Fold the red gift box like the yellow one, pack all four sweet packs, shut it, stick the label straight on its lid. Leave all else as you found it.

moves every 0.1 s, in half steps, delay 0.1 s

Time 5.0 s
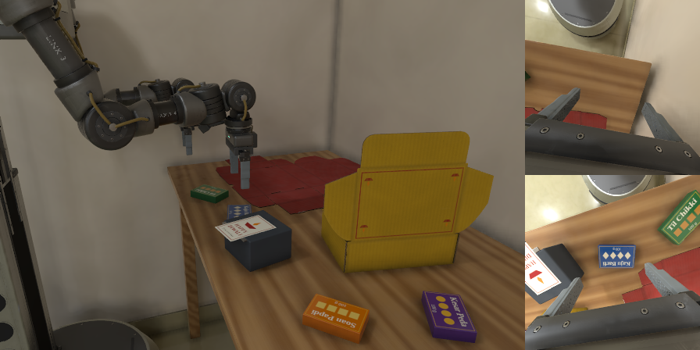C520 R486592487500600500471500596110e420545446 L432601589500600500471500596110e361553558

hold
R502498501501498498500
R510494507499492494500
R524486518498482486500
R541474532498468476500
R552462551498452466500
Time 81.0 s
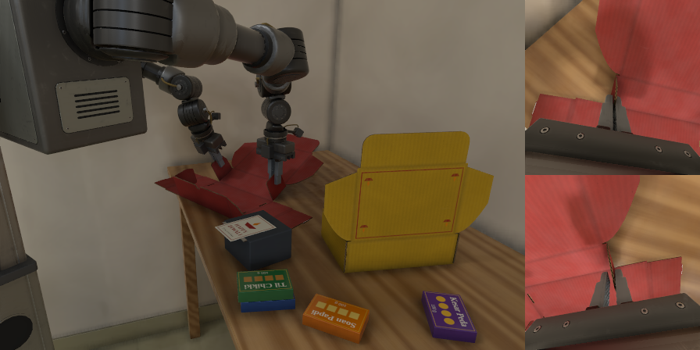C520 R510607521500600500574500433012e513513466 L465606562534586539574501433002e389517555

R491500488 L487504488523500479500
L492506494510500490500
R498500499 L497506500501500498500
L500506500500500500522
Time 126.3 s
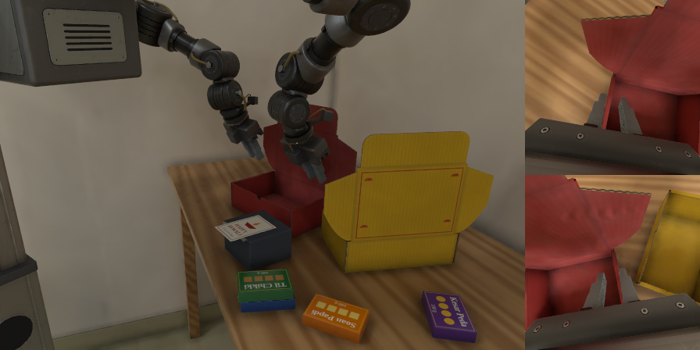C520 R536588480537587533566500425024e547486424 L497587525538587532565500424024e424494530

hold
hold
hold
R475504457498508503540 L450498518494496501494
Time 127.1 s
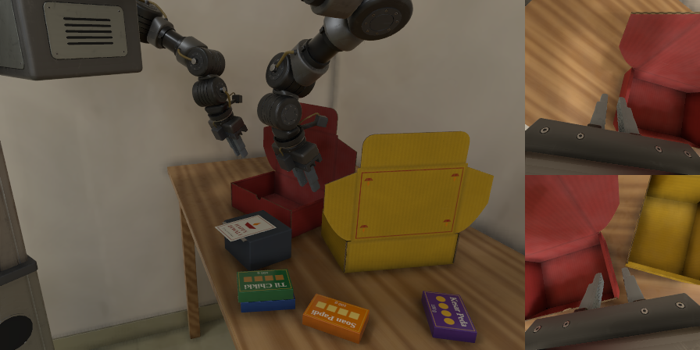C520 R526590464536590526556501417048e547491421 L478587532536589527569494428018e406492546

R435514390494524511535 L374500549483490500500
R436516391494522511500e479528532 L377500546483490500496e368486554
R436516391493522510500e472528549 L374500546482488501500e367484546
R434514394493522510500e456524577 L376500547482490501497e366484533
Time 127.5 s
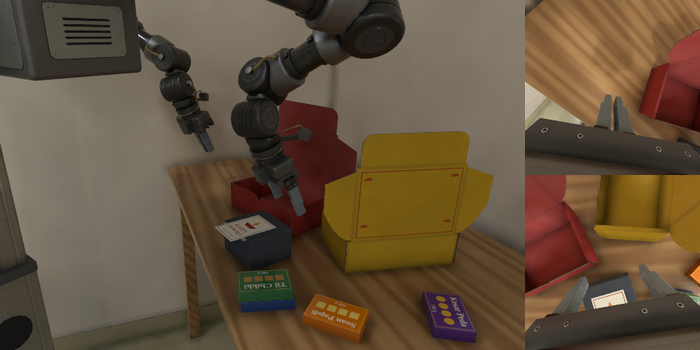C520 R515592445533593518544502410090e545496423 L456587541535591520573486433006e386490556

R436512401493522510500e444528586 L382500545483490500500e370486521
R461506434494514505500e457520562 L423500530
R484504471496506502500e479510529
L501500498
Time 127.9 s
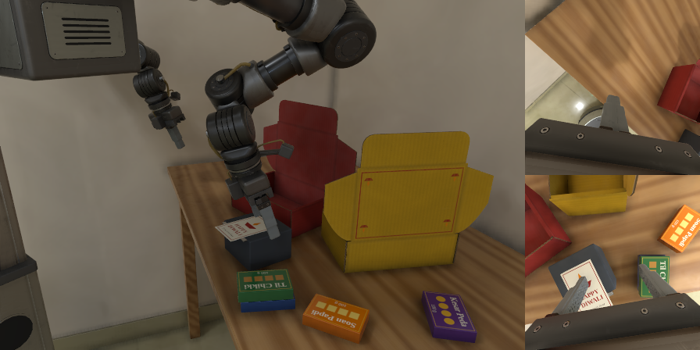C520 R503594427530595510532500405090e536501436 L434587550534593512577479440000e362488561

hold
R503500500
hold
L496498502
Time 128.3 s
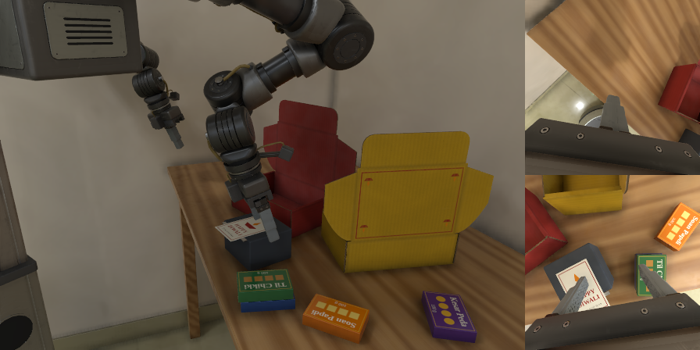C520 R504595426529595510531500405090e535501437 L434587549534593512577480440000e362488561

R496498502 L495498504
hold
hold
hold
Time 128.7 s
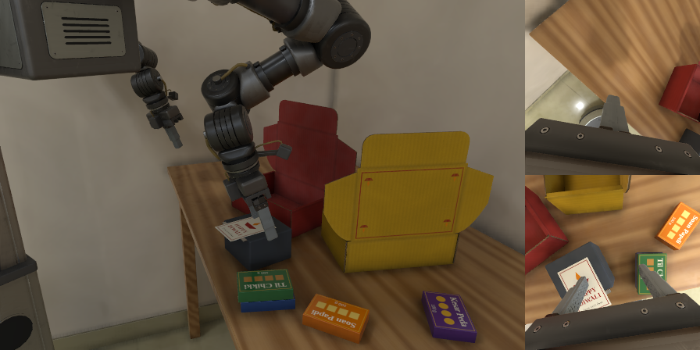C520 R503594426529595510531500405090e535501438 L433587550534593512577480440000e361488561

R498498499
hold
B500500497
B500500485
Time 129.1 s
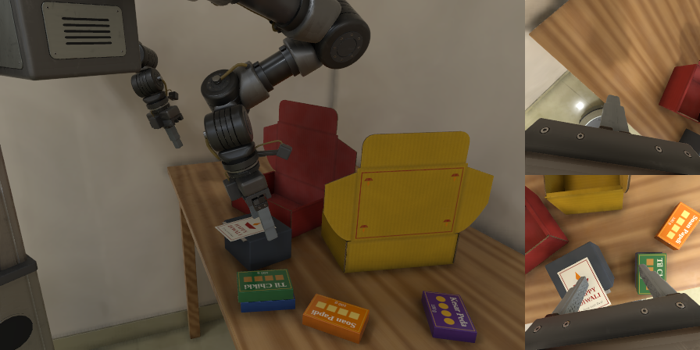C520 R503594426529595510531500405090e535501438 L433587550534593512577480440000e361488561

B500500466
R502500497 L504500498 B500500449
R504502495 L505498496 B500500441
R504502495500502500500 L505498496 B500500444
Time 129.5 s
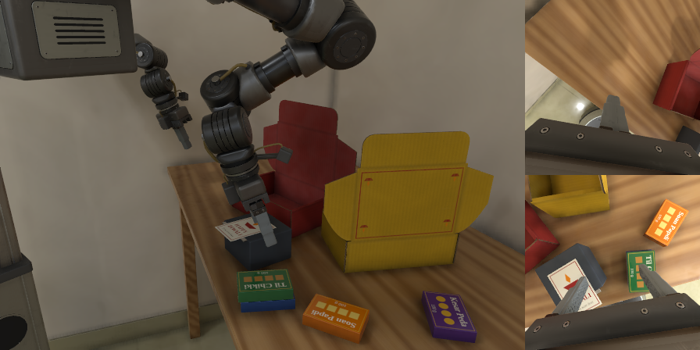C520 R503594415530595506521500402090e537501421 L447587546535593509571479432000e380488564

B500500457
R496498502500500500500 B500500477
L492500504
R496498505
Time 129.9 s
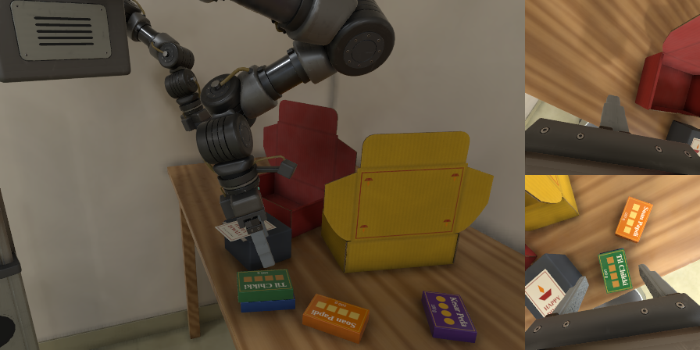C520 R503594404531595503511500401090e537501410 L461587539536593505563480425000e392488565

hold
hold
hold
L501500498
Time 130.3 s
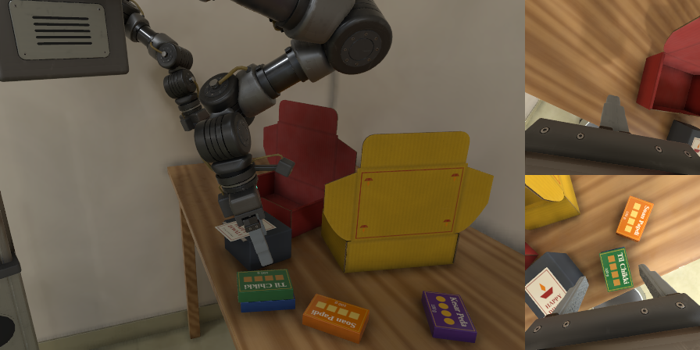C520 R503594405531595503511500401090e537501410 L460587540536593505563480425000e392488565

hold
hold
hold
hold
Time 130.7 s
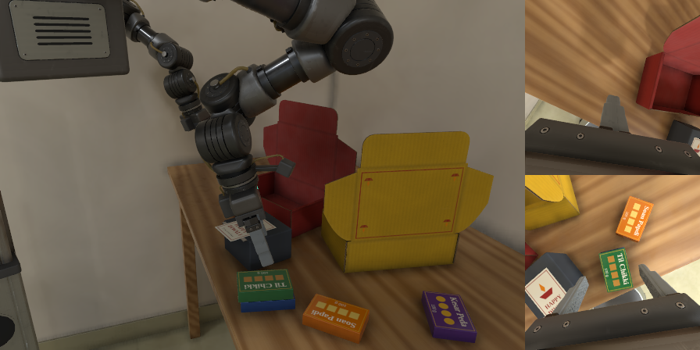C520 R503594405531595503511500401090e537501410 L460587540536593505563480425000e392488565

R502544497
R501586496e512562389
R502600494e506576363
R504586495502500501494e494562374
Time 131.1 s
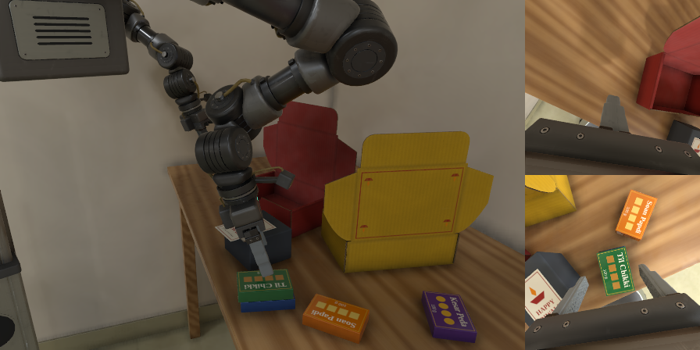C520 R503602404531595503511499401090e538507400 L460587540536593505563480425000e392488565

R501566498e489548400
R502550501e486534425
R498532503503500500494e488524452
R499518502501500498494e493516470
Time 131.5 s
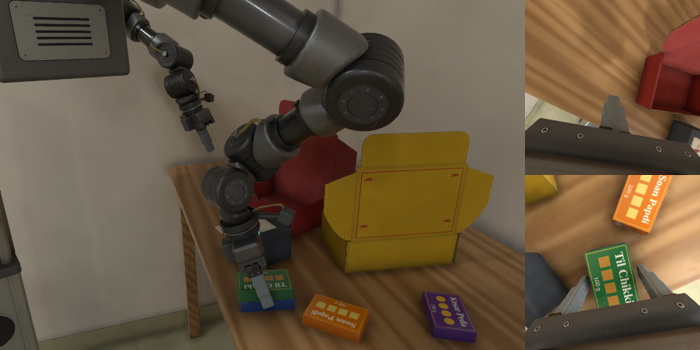C520 R503617404530595503511499401084e536518381 L460587539536593505563480425000e392488565

R500508500
hold
hold
R499498502502500501494
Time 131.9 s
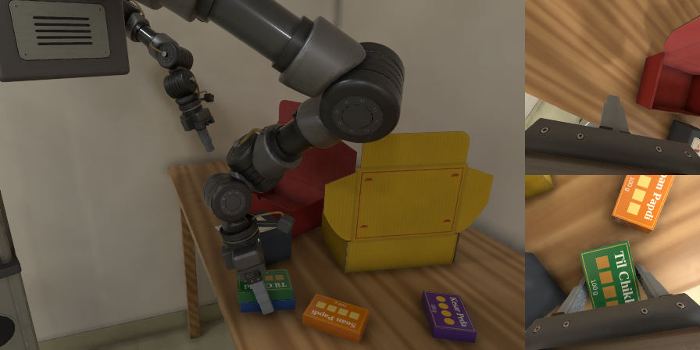C520 R504620404531595503511500401078e534520377 L460587539536593505563480425000e392488565

hold
R500500500500500500494
hold
R500500500500500500494
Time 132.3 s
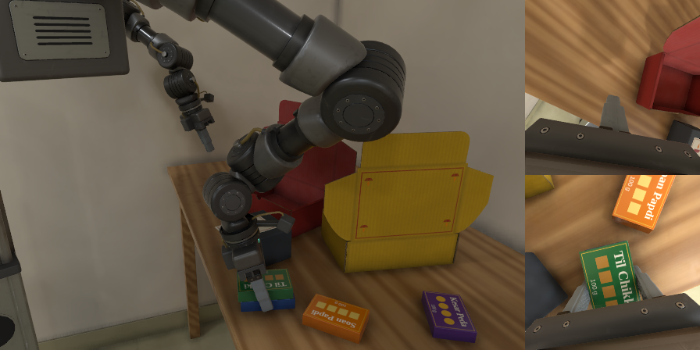C520 R503619404531595504511500401067e535520376 L460587540536593505563480425000e392488565

hold
R500498500500500500494
R500494500
R500484500
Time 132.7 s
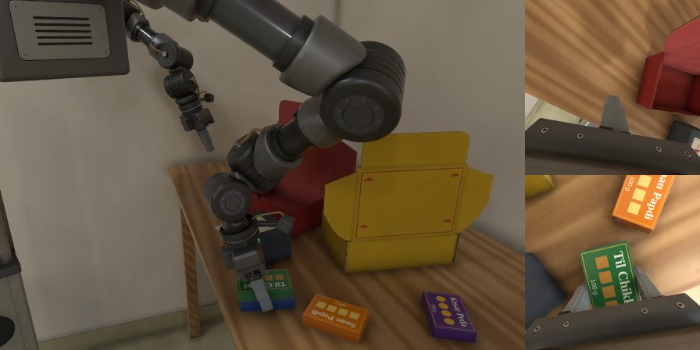C520 R503619404531595503511500401065e535520376 L460587540536593505563480425000e392488565

R498454499
R497430500e511482533
R502442501
R502474501
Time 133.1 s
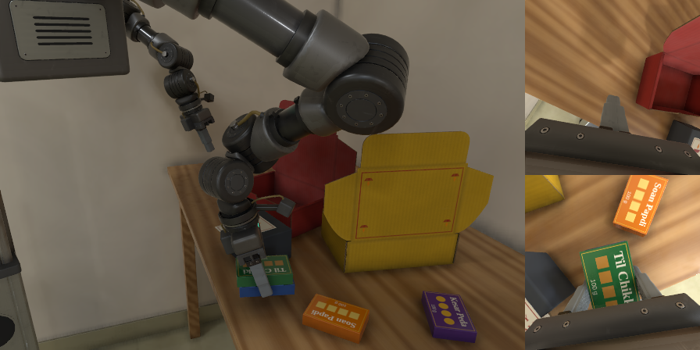C520 R503610404530595504511501401065e536518378 L460587539536593505563480425000e392488565

hold
hold
hold
hold
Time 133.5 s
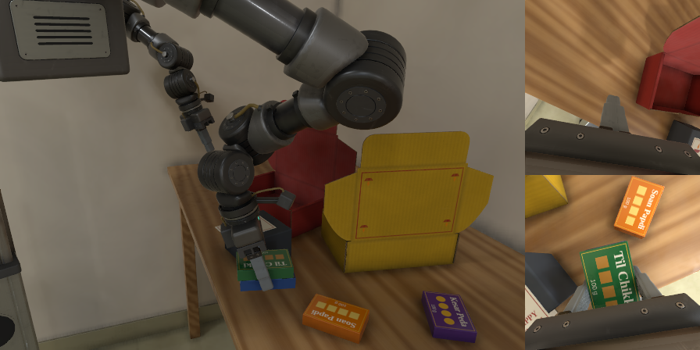C520 R503608404531595503511500401065e536517382 L460587539536593505563480425000e392488565

hold
R501500498
R502502497
hold
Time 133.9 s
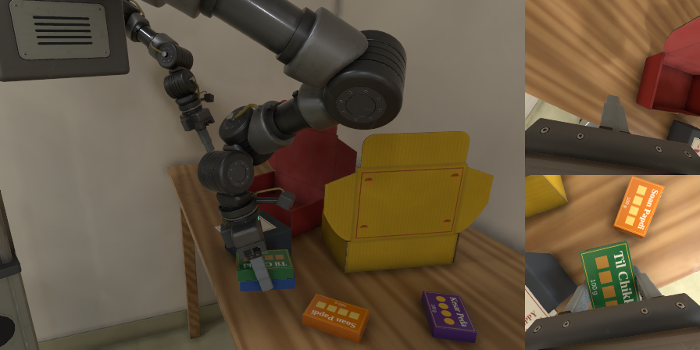C520 R503609404531595503511500401065e536517381 L460587540536593505563480425000e392488565

hold
R500498500
hold
R500478507500496500500
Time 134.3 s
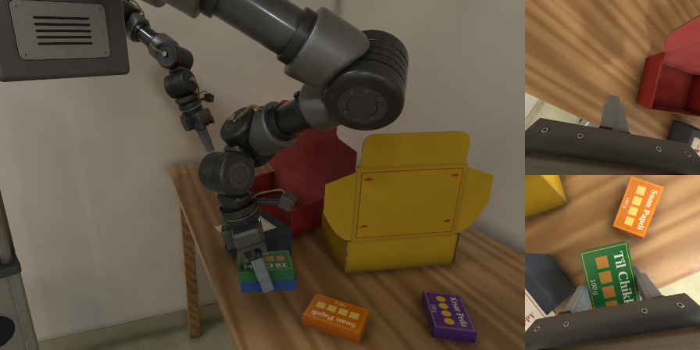C520 R504609403531595503511500401065e536517380 L460587539536593505563480425000e392488565

R499432522500484500500e518452583
R504400548500470500500e523402641
R510408584498456499500e519388633
R512436616497452498500e508408593
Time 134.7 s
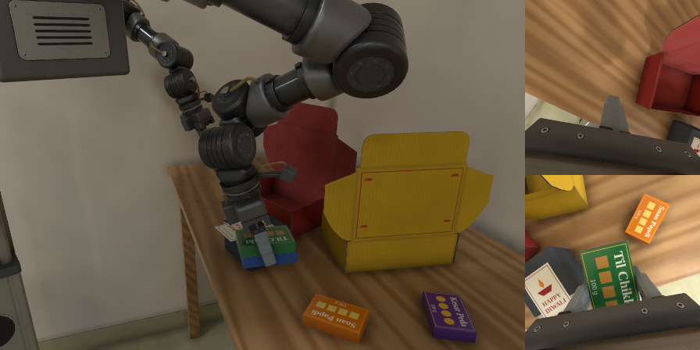C520 R504596410529595509525501403065e539508393 L460587539536593505563480425000e392488565

R509464633498464499500e501442563
R511478637500476500500e491460556
R510486639502484501500e486470557
R510488639502486501500e477476558
